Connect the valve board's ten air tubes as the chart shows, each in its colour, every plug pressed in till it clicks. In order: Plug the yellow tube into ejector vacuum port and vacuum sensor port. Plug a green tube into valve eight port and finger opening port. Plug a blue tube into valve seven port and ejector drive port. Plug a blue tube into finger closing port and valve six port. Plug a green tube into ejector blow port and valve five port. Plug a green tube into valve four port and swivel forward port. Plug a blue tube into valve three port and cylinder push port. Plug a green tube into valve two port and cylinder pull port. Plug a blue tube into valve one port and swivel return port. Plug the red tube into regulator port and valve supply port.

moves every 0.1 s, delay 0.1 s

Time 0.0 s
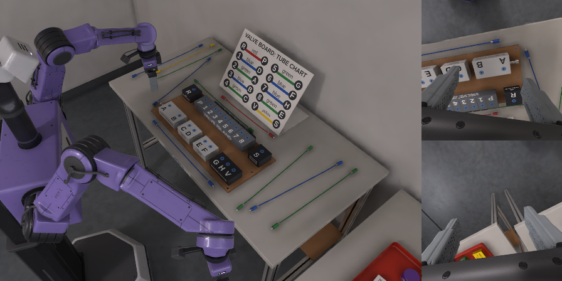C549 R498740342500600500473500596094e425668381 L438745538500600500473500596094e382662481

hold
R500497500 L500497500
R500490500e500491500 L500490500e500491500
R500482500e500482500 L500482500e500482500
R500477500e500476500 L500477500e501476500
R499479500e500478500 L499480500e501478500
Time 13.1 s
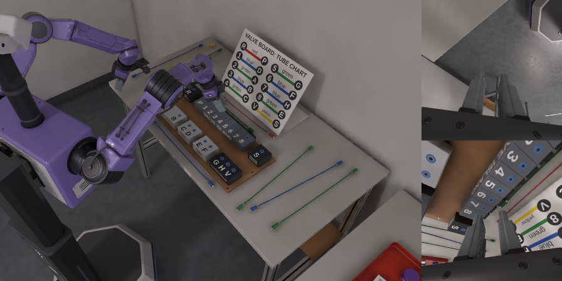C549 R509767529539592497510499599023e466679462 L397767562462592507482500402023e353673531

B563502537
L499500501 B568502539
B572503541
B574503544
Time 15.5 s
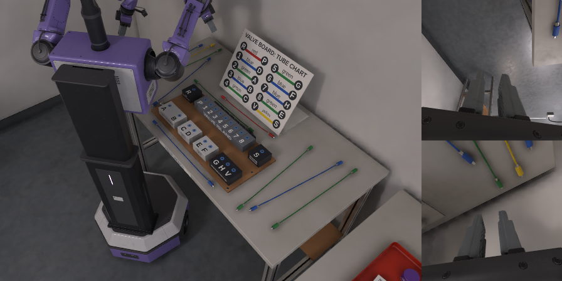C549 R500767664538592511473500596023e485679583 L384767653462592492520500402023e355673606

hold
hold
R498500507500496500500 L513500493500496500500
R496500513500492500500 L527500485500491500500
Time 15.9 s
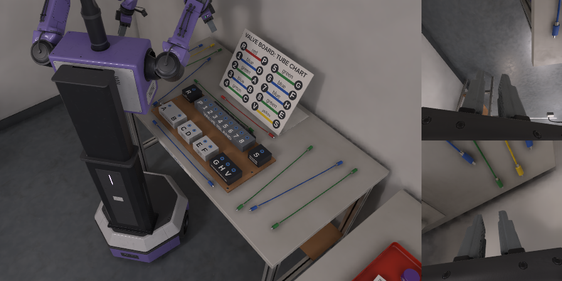C549 R500767664538592511473500596023e485679583 L384767653462592492520500402023e355673606

R494501521500488500500 L544501475500486500500
R493503526500485500500 L555503469500482500500
R493506530500483500500 L562506465500480500500
R492509532500482500500 L566509464500479500500e531522502
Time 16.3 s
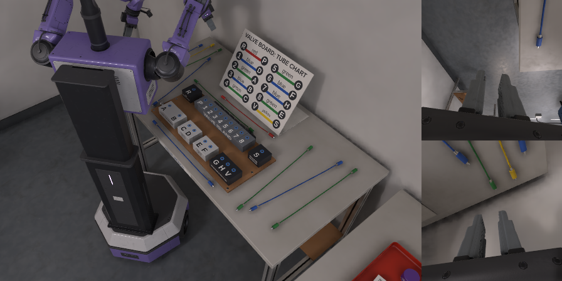C549 R498767670536592515463500593023e484683586 L396768647463592488533501406023e362676606

R491513532500482500500 L566513463500479499500e528528507
R491520531500482500500 L564520464499479499500e523536512
R492532528500484500500 L556532468499481499500e519544517
R494545523500487500500 L546545474499484499500e515550519
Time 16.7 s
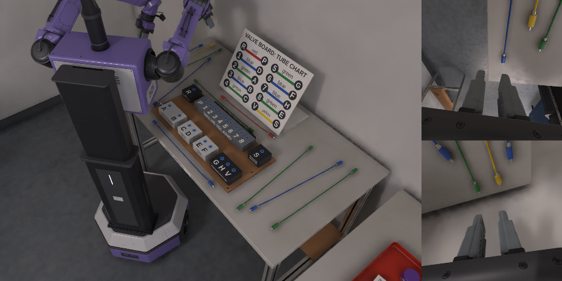C549 R496771679533592521446500584023e483691591 L415772636466592480552501415023e370685608

R495553517501490500500 L533553481500489499500e509552520
R497555511 L522555488500493499500e508549516
R498548506501496500500 L512549493500496499500e505541512
R499539503 L506539496
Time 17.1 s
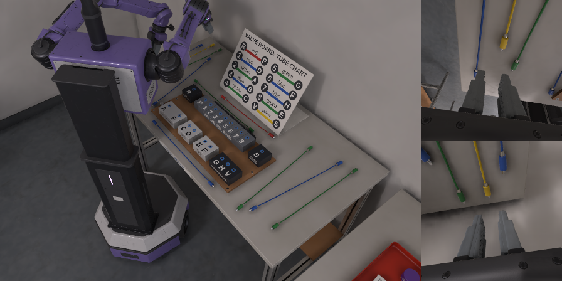C549 R495786685531592524438500578023e482702595 L425786630469592475562500421023e374700613

R499525501 L503526498
R499514500 L501514499501499500500
hold
hold
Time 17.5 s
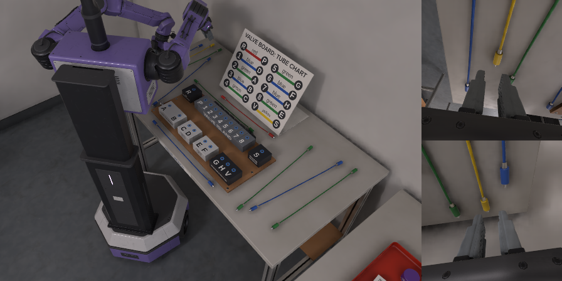C549 R495794685530592524437500578023e481706597 L426794629470592475563500422023e374704614

hold
hold
R504508499 L503508500500501500500
R507516498 L506516500500502500500e503520502
R509524497500499500500 L508525499e506527501
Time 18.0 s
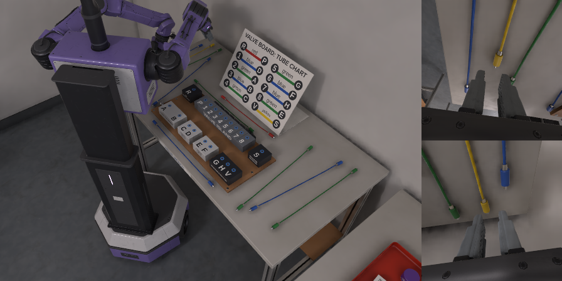C549 R495795685530592525437500578023e482707597 L426795629469592476563500422023e375706614

R509528497 L508529499500502499500e504531503
R506527498 L506527500500502499500e505527501
R503523498 L503523500e503522501
R501515499 L501515500e502515501
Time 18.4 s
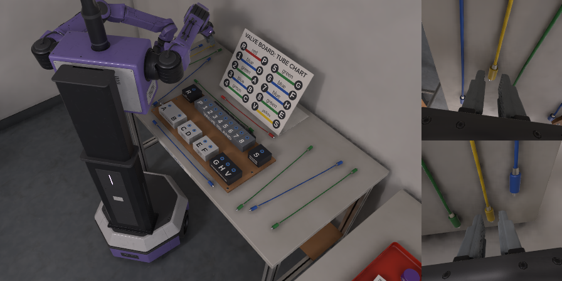C549 R497803684530592525436500577023e482712597 L429803629469592476561500421023e376714615

hold
L500503499500500500500
hold
hold
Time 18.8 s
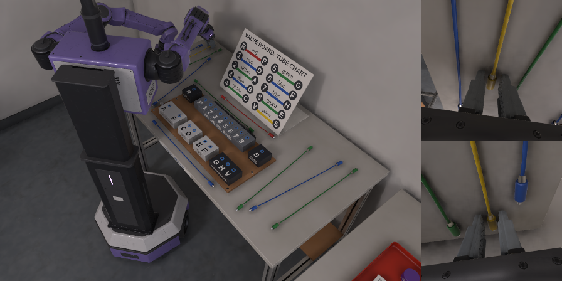C549 R497805684530592525436500577023e482714597 L429805629470592476561500421023e376716615

hold
R500502500500500500477 L500502499500500500477
hold
hold
hold
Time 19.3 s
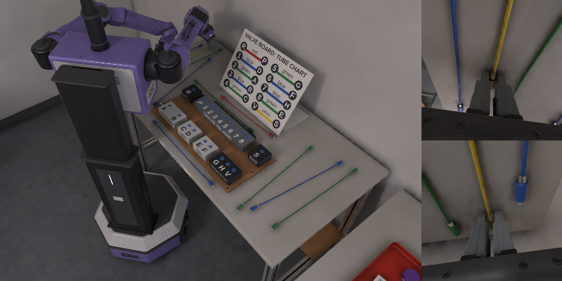C549 R497805684530592525436500577012e482714597 L429805629470592476561500421012e376716615

R500496500 L500496500
R500485500 L500486500
R500470499499500501500 L500470501500500499500
R500453497499501501500 L501453501501500498500
R499440492497502503500 L502440501503500496500
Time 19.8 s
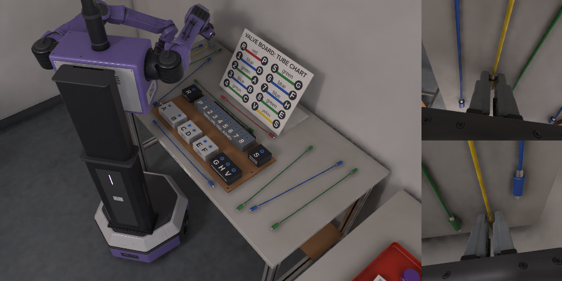C549 R497800684530592525436500577012e483709596 L429799630470593477561499421012e375712615

R498431488496504505500e508455486 L504431502506500493500
R496432481494506508500 L507432504509500489500
R495439472492508511500 L511439506512500484500
R493452463490509513500 L514452507514500481500
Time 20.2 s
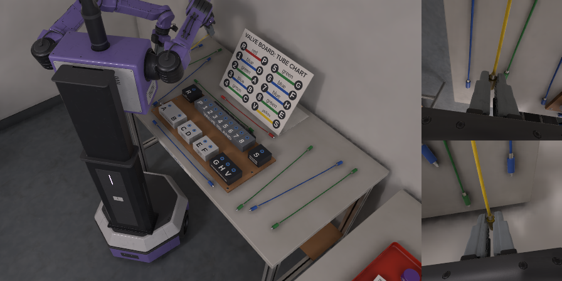C549 R497780680525595519440499580012e486696591 L431780631479596484561500421012e367697616

R492465456489510514500 L517464509516500479500
R492476452489510515500 L519474510516501478500
R492483449489510516500 L521481511517501478500
R491488448490510516500 L521486512517501478500
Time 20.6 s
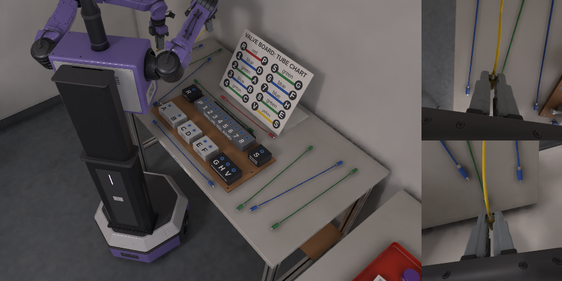C549 R494771667513599508448500586012e493687584 L436771634500600500560500420012e358690617

R491490446490510517500e527483469 L521489511517500477500
R490492446491511517500 L521492512517500477500
R491494445491511517500 L521493512517501477500
R490495445491511517500 L521494512516501478500
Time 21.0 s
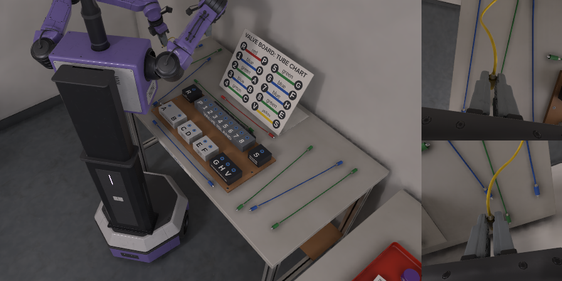C549 R492768651496600499458499591012e501682574 L442768637522596518561500420012e351687617

R491496445492510517500 L521495511516501478500
R491497445492510517500 L521496511516501478500e492494498
R491498444493510518500 L521497511516501478500e496496498
R491498447494510517500 L519497510516501479500
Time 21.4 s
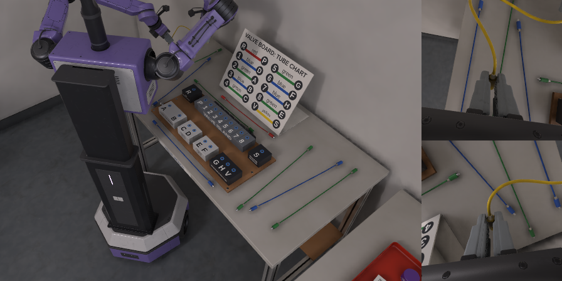C549 R489767635479598493467499594012e511682562 L448767641543584533560500420012e348686617

R492499451494509516500e526508458 L518498508514501481500
R493499462495507512500 L514499506511501484500
R495500476
R497500488498502504500 L504500502
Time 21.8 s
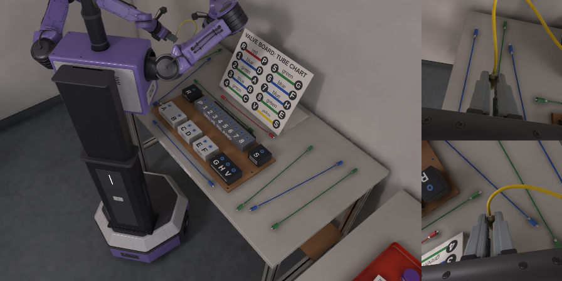C549 R487767623465593491475500597012e517684551 L453767643557571542559500420012e348688618

hold
hold
hold
hold
